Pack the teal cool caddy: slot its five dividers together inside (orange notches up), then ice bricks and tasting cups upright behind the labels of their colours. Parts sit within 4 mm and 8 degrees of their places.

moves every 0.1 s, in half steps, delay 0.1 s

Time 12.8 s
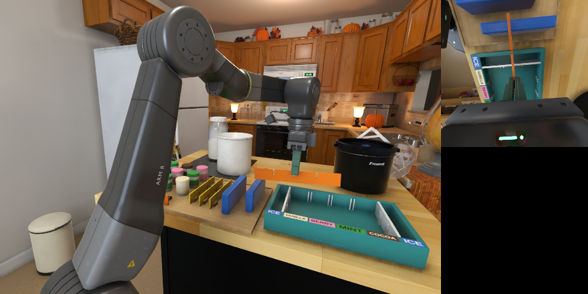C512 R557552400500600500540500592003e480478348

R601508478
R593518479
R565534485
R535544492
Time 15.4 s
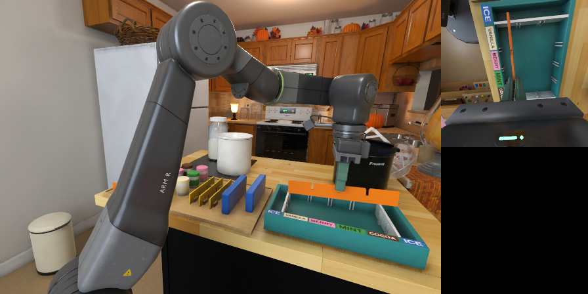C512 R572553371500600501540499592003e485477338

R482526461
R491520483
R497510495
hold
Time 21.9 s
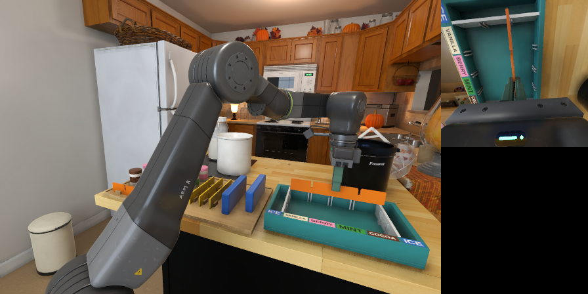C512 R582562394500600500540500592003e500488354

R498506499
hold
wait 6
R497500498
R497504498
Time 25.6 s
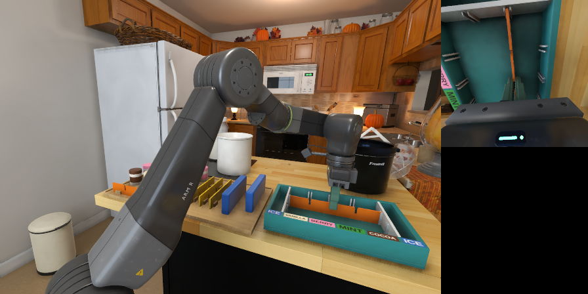C512 R582575394500600500540500592003e502490356

hold
hold
hold
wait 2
R498486499
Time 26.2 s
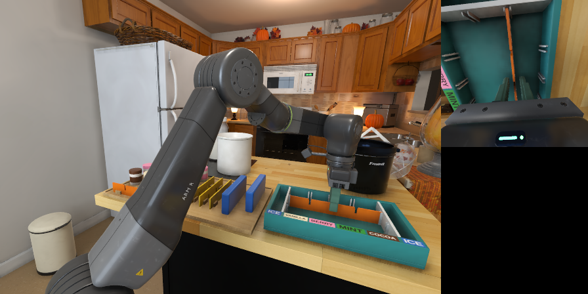C512 R582575394500600500540500592022e502490356

R498470499
R498448499
R493430499
R463430504
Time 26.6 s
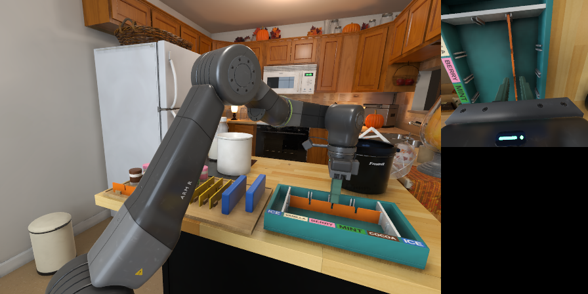C512 R582567394500600500540500592022e501489355

R431440510
R406462513
R396482515
R394494516
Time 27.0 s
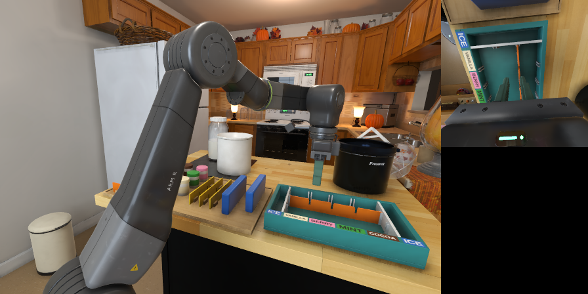C512 R563556397500600500540500592022e485480349

R392496514
R391496516
R391498516
R392498514
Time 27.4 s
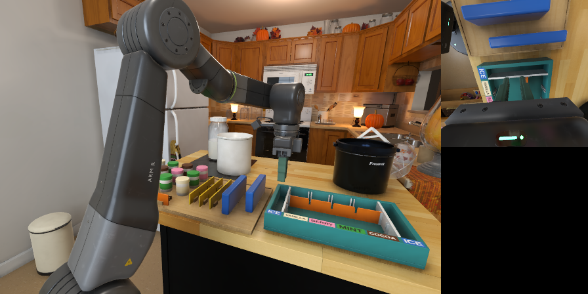C512 R539556401501600500540500592022e470474343

R392498514
R394498516
R394498516
R392498514
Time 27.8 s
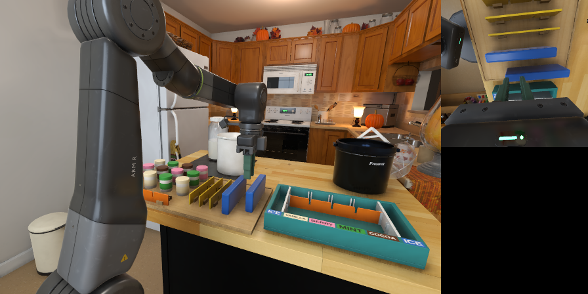C512 R515556404501600500540500592022e459471335

R392496514
R394496516
R394498516
R394498516
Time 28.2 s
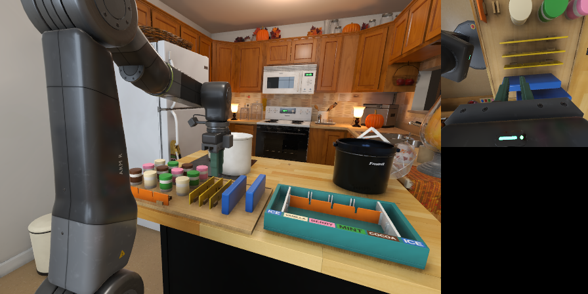C512 R494555408501600500540500592022e454470330

R394498516
R394498516
R394498516
R394498516
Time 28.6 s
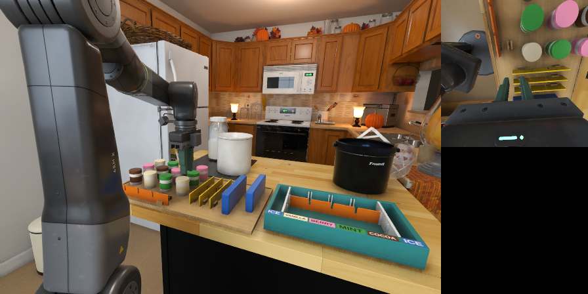C512 R470555411501600500540500592022e451469325

R395500517
R394502518
R395504517
R408512514
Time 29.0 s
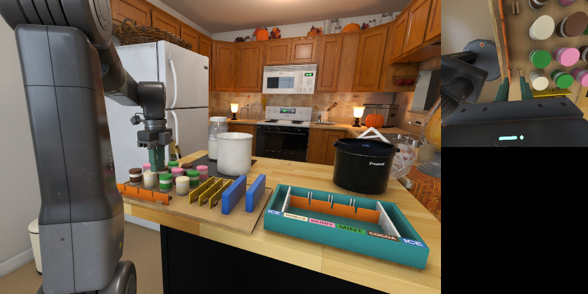C512 R444556415501600500540500592022e448470327

R425520512
R454524510
R481522505
R494512501
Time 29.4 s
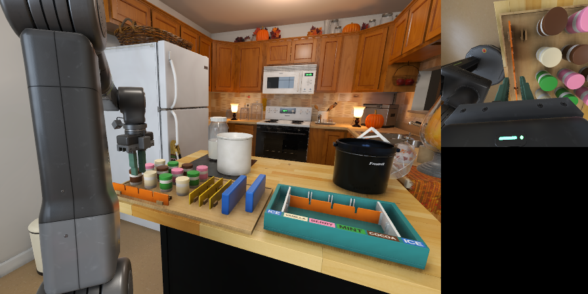C512 R432561417500600500540500592022e445470331

hold
hold
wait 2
R504500498
hold
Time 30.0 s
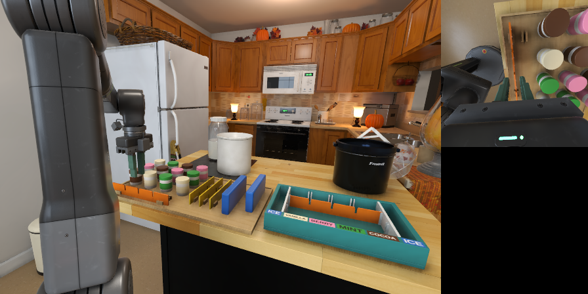C512 R432561417500600500540500592022e445470331

R504500498
hold
hold
hold
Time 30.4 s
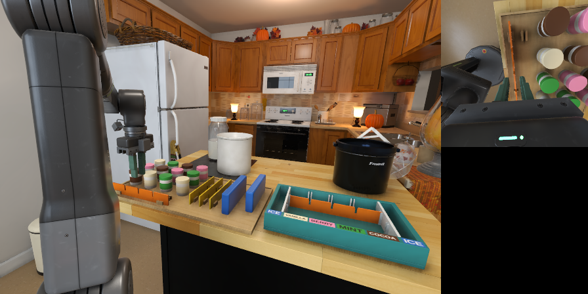C512 R433561417500600500540500592022e445470331

R500514497
R500532497
R498552499
R498566499
R501558498
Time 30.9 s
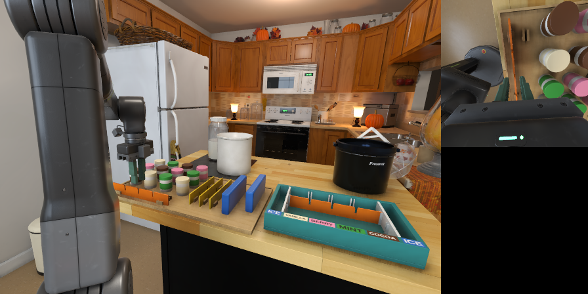C512 R432570417500600500540500592022e444471336

R501538498
R501516498
hold
R501498498
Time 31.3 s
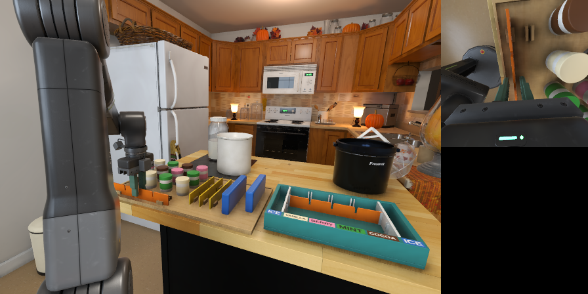C512 R432577417500600500540500592022e443471338

R501500498500500500478
hold
hold
hold
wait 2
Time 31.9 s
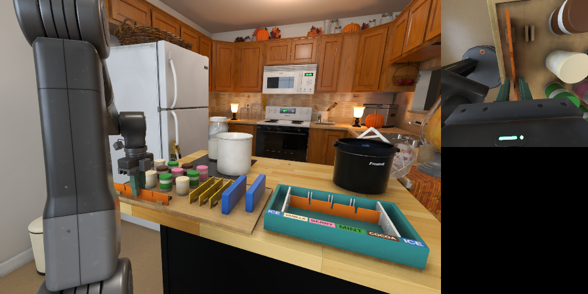C512 R432577417500600500540500592003e443471338

hold
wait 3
R501488498
R501474498
R501456498
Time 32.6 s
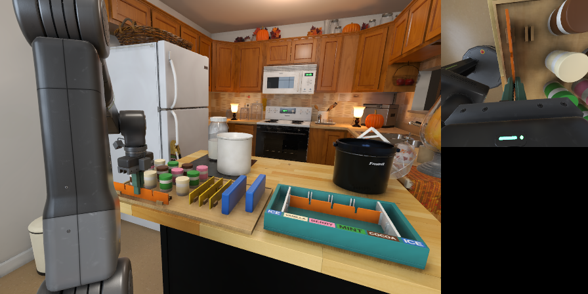C512 R432576417500600500540500592004e443471338

R502438497
R508418496
R518410494
R552432485
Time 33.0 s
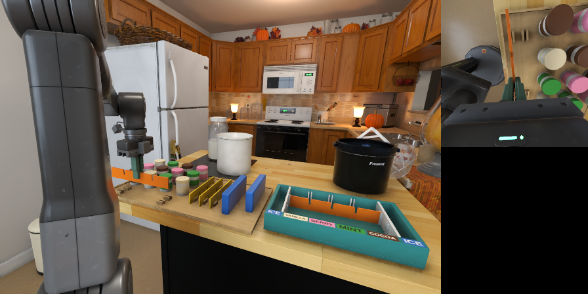C512 R434558417500600500540500592004e446470329

R587460477
R603480472
R606492472
R606500472
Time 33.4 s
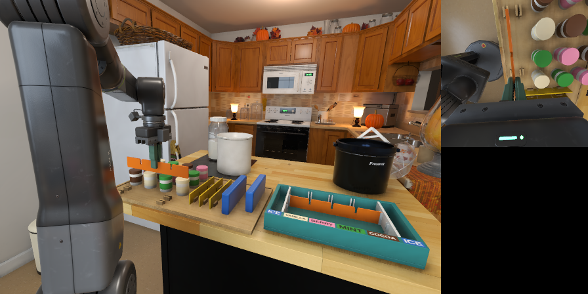C512 R455552411499600500540500592004e450469322

R606502472
R608500473
R608500473
R608500473
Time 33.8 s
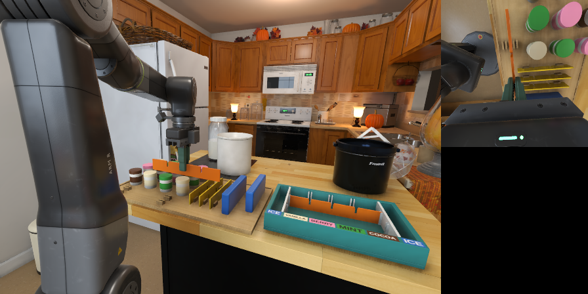C512 R475552406499600500540500592004e450469320

R608502473
R608502473
R608500473
R606500472
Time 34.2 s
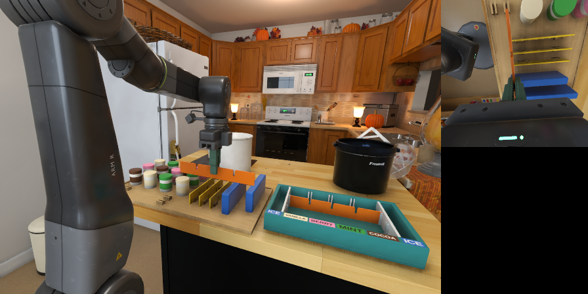C512 R499552400499600500540500592004e452469323

R606502472
R608502473
R607502474
R607500474
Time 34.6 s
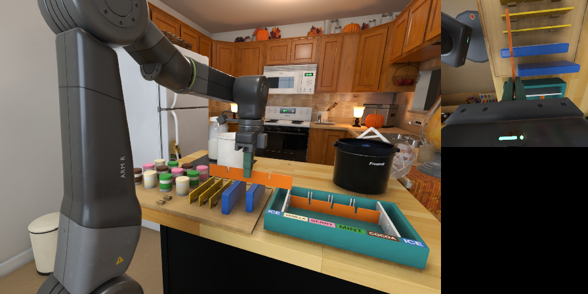C512 R522552394499600500540500592004e458470329

R608500473
R606502472501500498500
R605502473
R605500473
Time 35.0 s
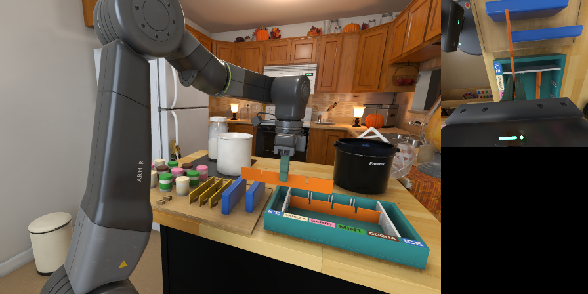C512 R546552388500600501540500592004e469472337

R605502473
R601510472
R594520475
R565534482
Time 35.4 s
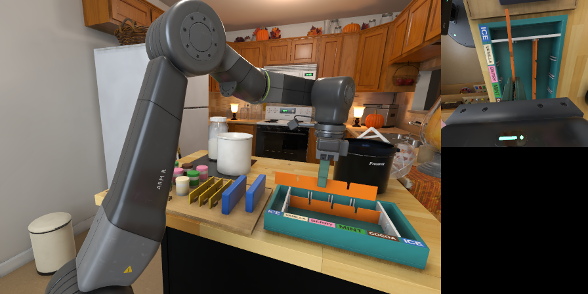C512 R571555381500600501540500592004e488479344

R533542490
R509534495
R500524500
R497516500
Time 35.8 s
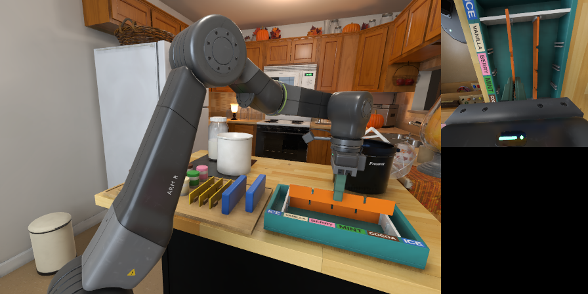C512 R576562380500600501540499592004e492482345

R497514500
hold
hold
hold
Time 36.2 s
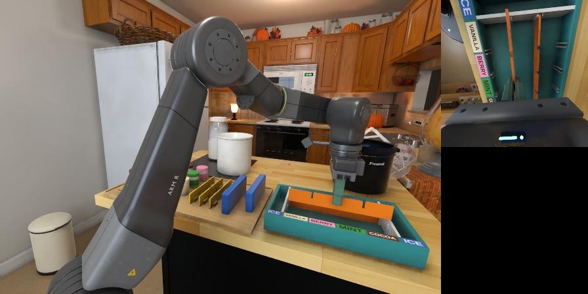C512 R576565380500600500540499592004e493482346

hold
hold
R496498499
hold
R496498499
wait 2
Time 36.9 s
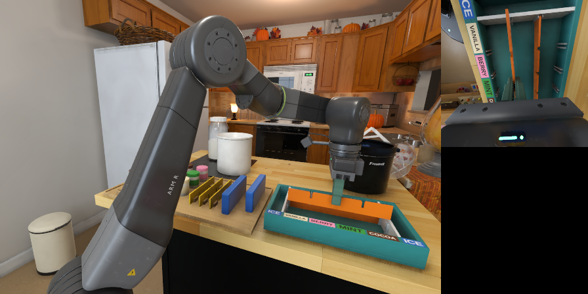C512 R575564380500600500540499592004e493482346

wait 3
R498500499
R497502500
R497504500
R498506499
R498508499
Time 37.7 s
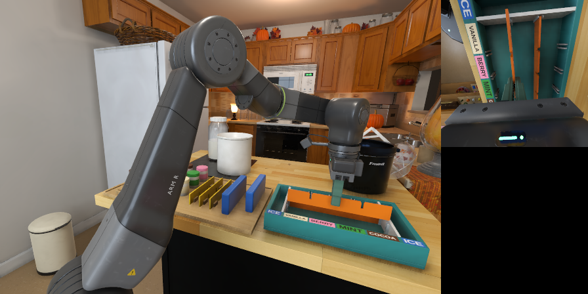C512 R575566380500600500540499592004e493482346

R498510499
R497510500
R498510499
R498508499
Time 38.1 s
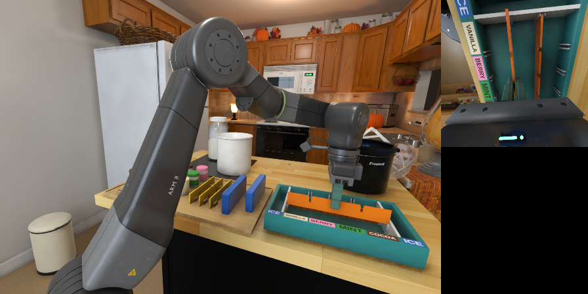C512 R575568380500600501540499592004e493482346

R498504499
hold
hold
R498500499
R498504499
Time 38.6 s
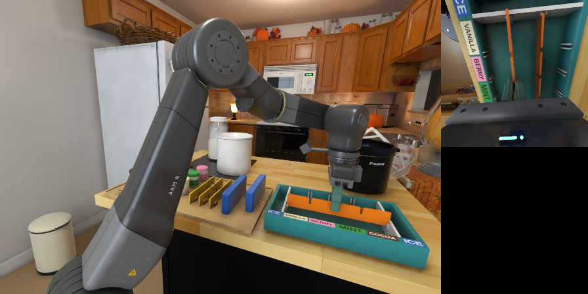C512 R575569380500600501540499592004e493482346

R498508499
R498510499
R498510499
R497510500
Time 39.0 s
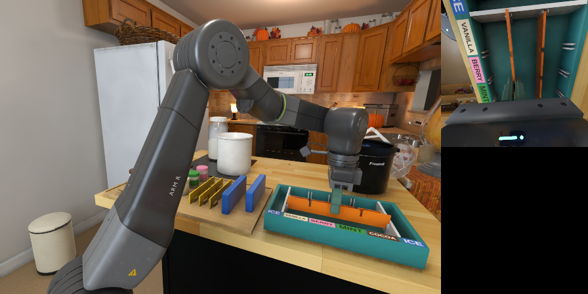C512 R575571380500600501540499592004e494483346

R497510500
R498508499
R500508500
R500510500
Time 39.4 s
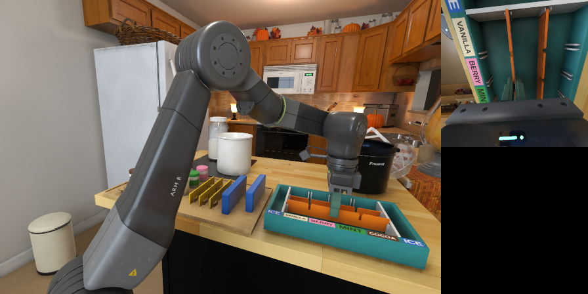C512 R575574380500600501540499592004e495483347

R498510499
R497510498
R498508499
hold
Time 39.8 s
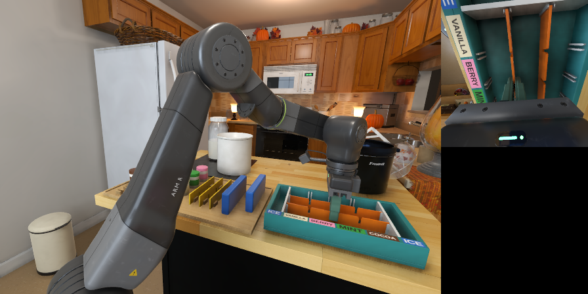C512 R575576380500600500540499592004e495484347

hold
R498500499500500500519
hold
hold
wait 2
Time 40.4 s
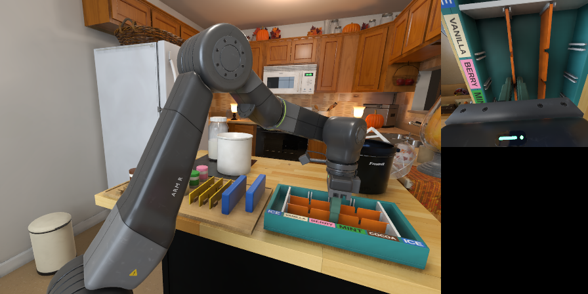C512 R576577380500600500540500592023e495484348

hold
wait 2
R497486500
R497470500
R498448499
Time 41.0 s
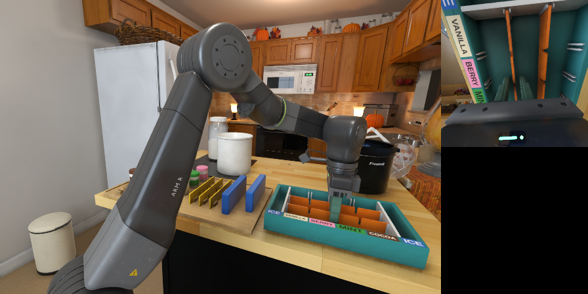C512 R575575380500600500540500592023e495483347

R496428499500498500500
R475426506500486500500
R455438515500474500500
R440460521500466500500
